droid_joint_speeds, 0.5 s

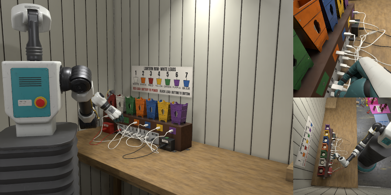R joints 39 3 63 -42 -100 150, 561 -411 124, 51 -42 -75, -78 -59 -21, 1, tips 15 35 124, 16 57 126, 7 45 63, -10 43 56, -22 42 51. Torso joints 415. Base. Camera -1166 -266 530, 97 -18 -14, -18 -98 0

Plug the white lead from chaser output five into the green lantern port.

[-0.01, 0.00, 0.01, 0.00, 0.00, 0.00, 1.00, -0.003, 0.001, 0.000, 0.000, 0.000, 0.000, 0.000, 0.000, 0.000, 0.000, 0.000, 0.000, 0.000, 0.000, 0.000, 0.000, 0.000, 0.000, 0.000]
